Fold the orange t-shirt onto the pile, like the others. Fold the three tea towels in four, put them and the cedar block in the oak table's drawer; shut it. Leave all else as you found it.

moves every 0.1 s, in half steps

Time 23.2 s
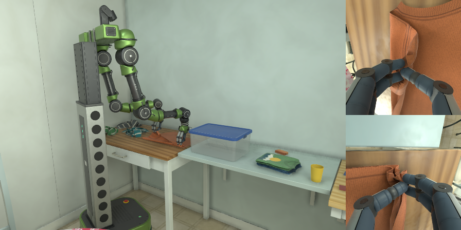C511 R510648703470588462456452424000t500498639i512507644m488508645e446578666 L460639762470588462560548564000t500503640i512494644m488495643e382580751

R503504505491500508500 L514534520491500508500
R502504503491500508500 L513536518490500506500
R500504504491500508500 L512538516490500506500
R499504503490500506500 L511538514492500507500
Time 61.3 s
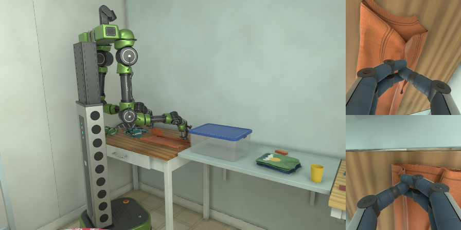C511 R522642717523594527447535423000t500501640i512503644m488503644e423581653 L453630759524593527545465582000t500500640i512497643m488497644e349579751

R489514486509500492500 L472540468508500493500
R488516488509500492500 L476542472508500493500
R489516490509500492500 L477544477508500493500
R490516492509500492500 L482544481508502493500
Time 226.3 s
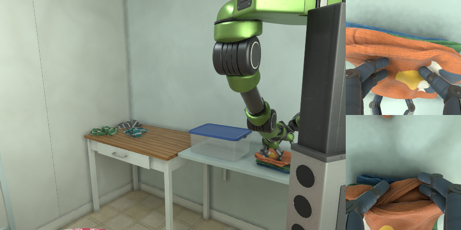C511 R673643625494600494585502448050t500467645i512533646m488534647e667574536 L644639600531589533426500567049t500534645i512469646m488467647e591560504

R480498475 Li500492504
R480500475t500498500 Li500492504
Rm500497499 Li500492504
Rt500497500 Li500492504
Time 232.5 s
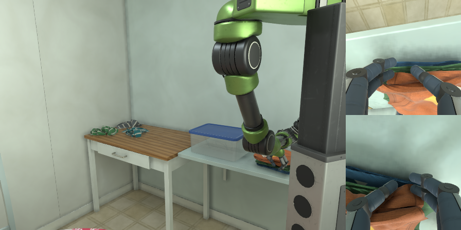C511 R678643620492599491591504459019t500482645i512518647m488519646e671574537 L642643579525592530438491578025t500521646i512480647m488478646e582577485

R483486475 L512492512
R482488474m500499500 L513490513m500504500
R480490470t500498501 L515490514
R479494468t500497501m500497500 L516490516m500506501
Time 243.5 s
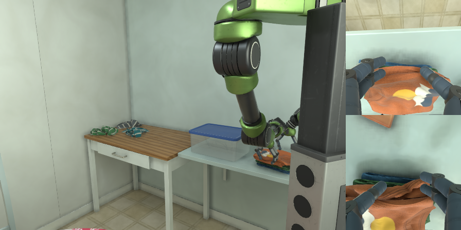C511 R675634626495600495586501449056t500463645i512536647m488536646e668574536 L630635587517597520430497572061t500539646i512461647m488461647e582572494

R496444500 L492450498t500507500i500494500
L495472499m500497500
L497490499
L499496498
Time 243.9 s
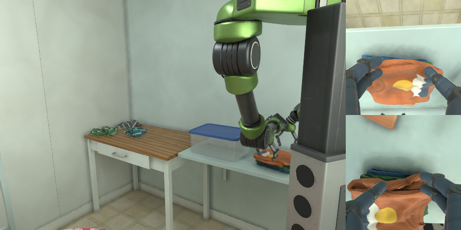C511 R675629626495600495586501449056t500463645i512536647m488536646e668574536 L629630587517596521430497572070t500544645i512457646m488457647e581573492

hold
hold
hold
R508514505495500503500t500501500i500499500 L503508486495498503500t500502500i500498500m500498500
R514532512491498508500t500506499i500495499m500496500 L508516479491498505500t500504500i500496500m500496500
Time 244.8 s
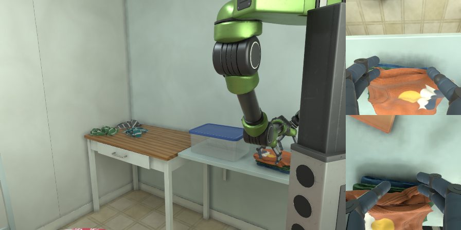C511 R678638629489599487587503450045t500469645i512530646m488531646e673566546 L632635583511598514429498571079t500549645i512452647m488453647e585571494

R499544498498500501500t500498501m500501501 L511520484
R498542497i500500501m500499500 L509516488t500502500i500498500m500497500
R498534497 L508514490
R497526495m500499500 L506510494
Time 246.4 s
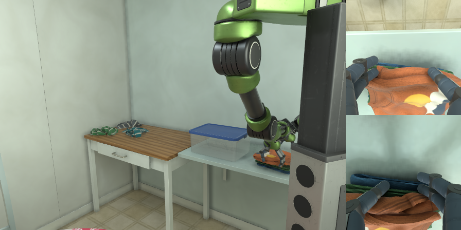C511 R674645624489598487587503450046t500468646i512531646m488531647e670570542 L637639584511598514429498570083t500551645i512451647m488450647e589566498

R495490491 L507500508
R496490493t500500499 L508498509
R496490493 L509496511
L508498509
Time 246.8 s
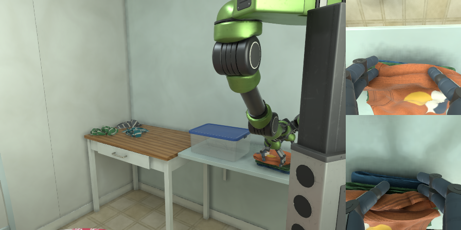C511 R673644623489598487587503450046t500468645i512531646m488531647e670571541 L638640586511598514429498570083t500551645i512451647m488450647e591563500

R498494497
hold
hold
R498496497 L499496498
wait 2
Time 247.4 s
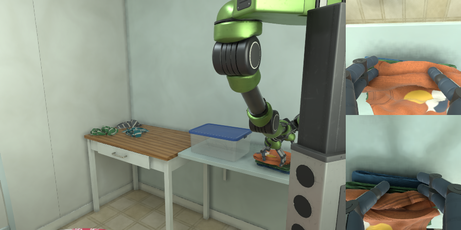C511 R673643623489598487587503450046t500468645i512531646m488531647e670571540 L639639587511598514429498570083t500551645i512451647m488450647e593561502

Rt500500501
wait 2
R501496502 L495498491
R505496504 L490498487
R506494506 L487498482
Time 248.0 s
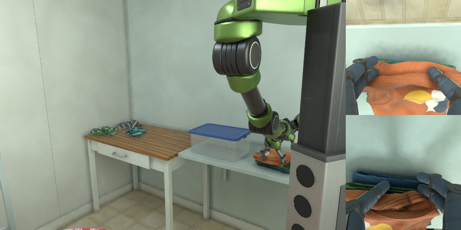C511 R674643624489598486587503450046t500468646i512531646m488531647e670571541 L638639586511598514429498570083t500551645i512451647m488450647e592562501

R506494506 L487496482
R506492506 L488494484
R506490506 L490492487t500499500
R505482504 L492486491t500493500i500505500m500504500
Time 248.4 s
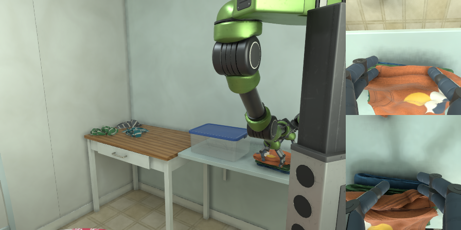C511 R675642625489598486587503450046t500468646i512531646m488531647e671569543 L637639584511598514429498570083t500550645i512451647m488450647e590565498

R504472502 L494478494t500485500i500511500m500510500
R503458501 L496468493t500474497i500520499m500520499
R502450499 L498460497t500468492i500527496m500527496
R498446497503504498500 L502456499504498495500t500508500i500496500m500498500
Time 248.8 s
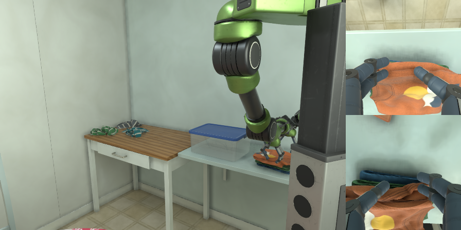C511 R675636626489598487587503450046t500468646i512531646m488531647e671570542 L636634584511598514429498570033t500522642i512473645m488472645e588567497

R495446491506508494500 L505456504508498493500t500513503i500493501m500494501
R489446486508510490500 L509456511512498488500t500519504i500487502m500488502
R487446482508512490500 L513458513512498488500
R488460484 L510468513509498492500i500498500m500498500
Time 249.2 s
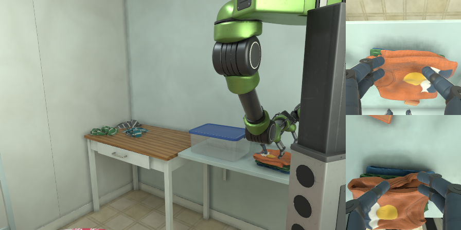C511 R674628624493599492584501445046t500468646i512531646m488531647e668574537 L638627586517597520428498569063t500541646i512460647m488461647e587569495

L506482506t500501500
hold
L502498499502500499500
L499498498
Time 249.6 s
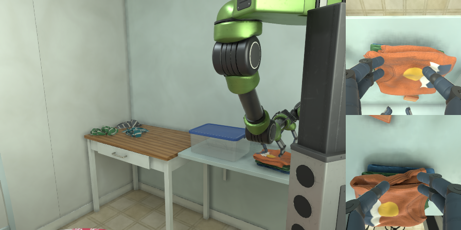C511 R674626624493599492583501444046t500468646i512531646m488531647e668575535 L639626587517596521428498569064t500541646i512460647m488460647e587569495

R498496497
hold
hold
R505482509512482493500t500501499m500499500 L501480497501498497500t500499500
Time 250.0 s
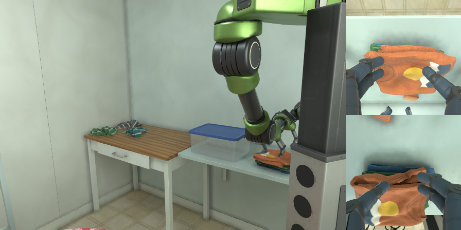C511 R674626623493599492583501445046t500468646i512531646m488531647e667575535 L639626586518596521428498569064t500541646i512460647m488460647e587569495

R511468522525466487500 L501464497501496495500i500501500m500501500
R512452532535450481500t500506499i500497500m500496500 L499450498503494493500t500495499i500504499m500504499
R509446534540446481500t500501500i500498500m500498500 L495448496503492493500t500499500i500501500m500501500
R503444536542444480500t500507499i500494499m500494499 L492448495501492495500t500493499i500506499m500506499
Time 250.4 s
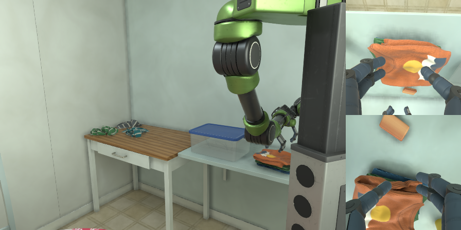C511 R676619629503599511595501469041t500471645i512529646m488529647e667575535 L639618586520595523425499566059t500538645i512462646m488462647e586570494

R498444539543444479500t500499500i500499500m500499500 L490450494501492495500t500500501i500500501m500501500
R492442542543444479500 L487452494501492495500t500501500
R487440545545444478500t500498501i500501501 L484456493503492493500t500502500i500499500
R481438546547444477500 L483458494
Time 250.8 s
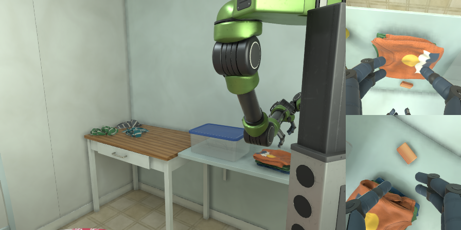C511 R675610637507593537600493499040t500471645i512528646m488527646e666576535 L637611586522594525422501563058t500538645i512463647m488464646e585571494

R477438547547446477500 L478462494502494496500t500499500m500501500
R470438544548446476500i500499500 L475464494502494496500t500494500i500504500m500504500
R465436542548446476500t500501500 L471466494502492496500t500498500i500502500m500502500
R456436540547444474500m500499500 L468468493502492496500t500491498i500507499m500507499
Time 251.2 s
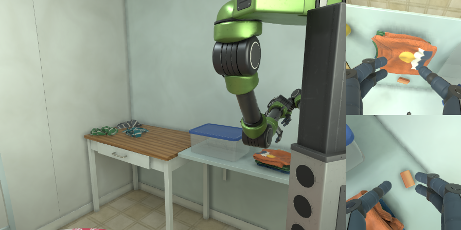C511 R670600645504578562594476526039t500472646i512528647m488527646e665576535 L633605585523593527420502560052t500535645i512465646m488466646e583572493

R450436537548444471500 L464470494503492498500t500499500i500501500m500501500
R443438529547444470500t500505499i500496499m500496499 L461474493502492499500t500501500
R435440525547444470500t500501500i500499500m500500501 L456478493502492499500t500502501i500500501m500499501
R431442518546442468500t500506498i500495499m500496499 L454478493502490499500
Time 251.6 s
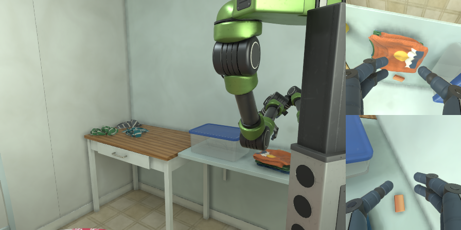C511 R661589651493560580576452543034t500474645i512526646m488526647e663576534 L627601585523593530418502557049t500534645i512467646m488467647e580574491

R424444513545442466500t500500501i500501500m500501500 L448480491502490499500i500500501
R418448507546440463500i500500501m500499500 L445484491500490500500t500494499i500504499m500505499
R412452501546440463500t500498501i500501501 L441486491500490500500t500498500i500502500m500502500
R408456494545440462500i500499500 L437488489500488500500t500492499i500507499m500507499
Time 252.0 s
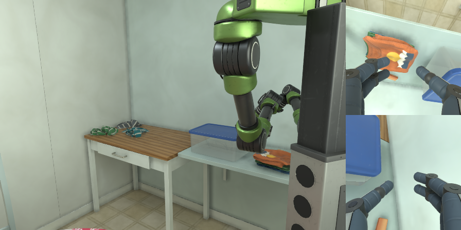C511 R647581653474541587547427549034t500474646i512526647m488525647e660577534 L618598584521593531414503552043t500530645i512469646m488470647e577576490

R404460488545440462500m500499500 L435490488500486500500t500500501i500501500m500501500
R400466481543438458500 L432492484500486500500
R397472473544438457500t500501500 L429494487498486501500t500502500i500500501m500499500
R396480467543436455500t500505499i500497500m500497500 L425496484498486501500
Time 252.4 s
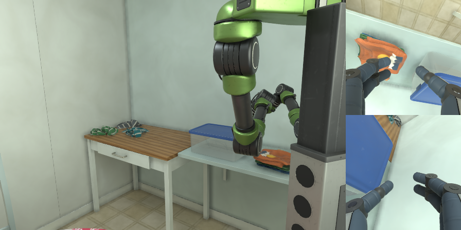C511 R630575651452529583512408539033t500475646i512525646m488524647e656578532 L607597582519593532411503545041t500530645i512471647m488471646e572579487

R395486460542436454500t500501500i500499500m500499500 L423498483498486501500t500499500i500499500
R393494454541436452500t500505498i500496499m500496499 L420500480498486501500t500494499i500504499m500504500
R395500449540434450500t500500501i500500501m500499500 L419500478498484501500t500498500i500503499m500502500
R398508442541434448500t500499500 L417502475498484504500t500492498i500508498m500507499
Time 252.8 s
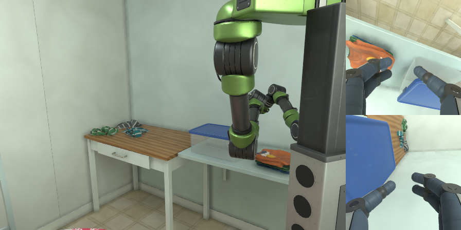C511 R612574643432527568476404514027t500478645i512522646m488522646e651579530 L593597579516593533407503537035t500526645i512474646m488474646e567581484

R400514438540432446500t500499501i500501501 L415504474498482504500t500500501i500502500m500501500
R405522435540432446500i500499500 L413506471498482504500t500494499i500504499m500504499
R411526432539432444500i500498499 L412508469497482502500t500502501i500499501m500500501
R416534429540432441500 L409510466495482503500
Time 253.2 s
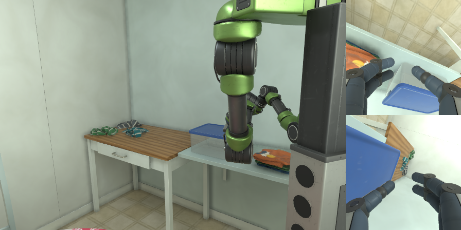C511 R597579633420538546449417478028t500477646i512522647m488522646e647581527 L579599575511594533404502528030t500523645i512477646m488476646e562584480

R421538426540430439500t500501500 L407510462496482505500t500502501i500498501m500498501
R430544425538430435500m500499500 L407510458496482505500t500496499i500502499m500502499
R438546428540430434500i500501500m500501500 L406512456496480505500t500498500i500502500m500502500
R448548429541430431500t500504499i500497500m500497500 L406512452496480505500t500493498i500506499m500507498
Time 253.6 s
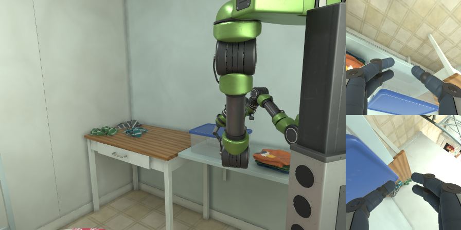C511 R585586621423559525440448440027t500478646i512522646m488522646e642582523 L564601569506595531401500517028t500522645i512477646m488477646e557586475

R457550432540428430500t500501500i500499500m500498500 L406514449494480506500t500500501i500501501m500502501
R465548437539428425500t500506498i500496499m500496499 L406514444494480506500t500496499i500503499m500503499
R472546442540428423500t500499500i500501500m500501500 L407514442494478506500t500490497i500508498m500508498
R480540447541430420500i500500501m500499500 L408516436494478506500t500498500i500502500m500502500
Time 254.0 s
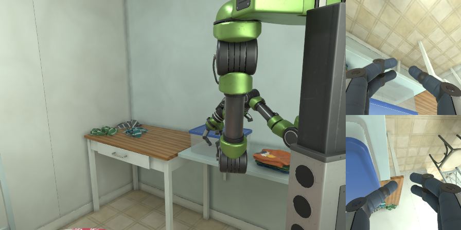C511 R580595610447583514457488410021t500481645i512519646m488520646e638583518 L548603560500596529400498505015t500515643i512483645m488483645e553588467

R487534452544430418500t500498501i500502501m500501501 L411516432492478507500t500495498i500505499m500505499
R491522458545430415500t500504499i500497499m500497499 L410516428492478507500t500506503i500497502m500497502
R494516466543432416500t500499500i500499500m500500501 L416514429492478507500t500505502
R496506477531452439500t500500501i500499500m500499500 L440510447493484504500
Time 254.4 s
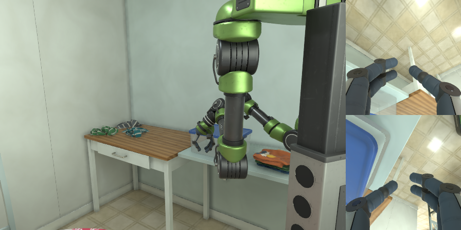C511 R579600604484596522498522403021t500481645i512519646m488519646e635585511 L533606548493597524400495493020t500519645i512482646m488482647e550589459

R498502489517474466500t500498501 L470506469
R501500495 L491502489
hold
hold
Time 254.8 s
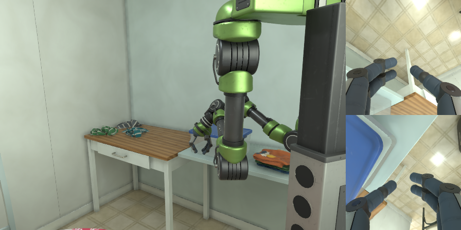C511 R579600603491596526507527404022t500480646i512519646m488519647e635585510 L531607546492597523401494491022t500520645i512481647m488482647e550590457

hold
hold
hold
R502500499 L502498499
hold
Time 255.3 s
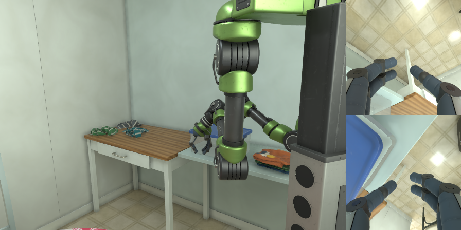C511 R579600603491596526507527404022t500480646i512519646m488519647e635585510 L531606546492597523401494491022t500520645i512481647m488482647e550590457

L503498498
hold
hold
hold
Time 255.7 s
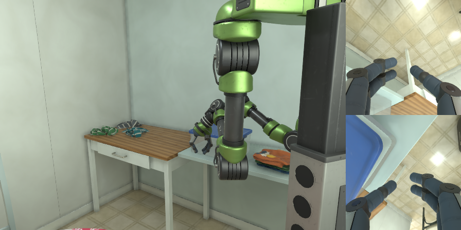C511 R579600603491596526507527404022t500480646i512519646m488519647e635585510 L531606546492597523401494491022t500520645i512481647m488482647e550590457

hold
R502498499 B504503497
B511508491
B521515483
B529521477
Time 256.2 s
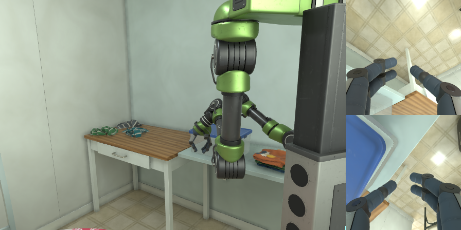C511 R580599605491596526505527404022t500480646i512519646m488519647e632585512 L531606549492597523400494493022t500520645i512481647m488482647e546590461

B537526471
B543530466
B549533462
B554536458
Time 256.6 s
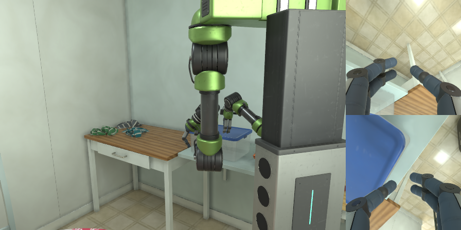C511 R577600621494596527496527404022t500480646i512519646m488519647e621585522 L522606570495597523400494503022t500520645i512481647m488482647e530590479

B557538455
B559540454
B559540454
B559540454
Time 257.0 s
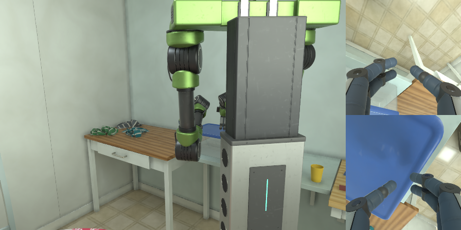C511 R577600642497596527483527405022t500480646i512519646m488519647e608585537 L516606598498597524401494516022t500520645i512481647m488482647e512590507

B556538455
B553536458
B548533462
R504498495 B543529466
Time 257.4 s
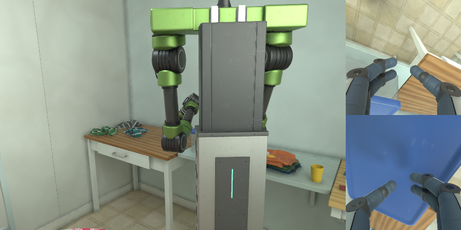C511 R579600661501596527472527408022t500480646i512519646m488519647e597585553 L513607625501597524404494528022t500520645i512481647m488482647e498590534

B536525471
B528520478
B519514484
B511508491
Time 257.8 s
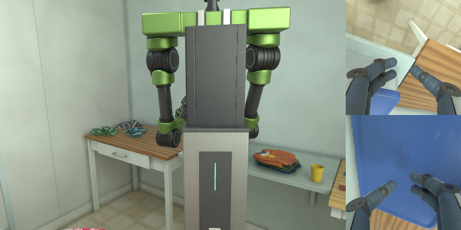C511 R581600671503596527465526410022t500480646i512519646m488519647e592585562 L513607640503597523406494534022t500520645i512481647m488482647e492590550

B504504495
B501508494
B502517487
B505528478
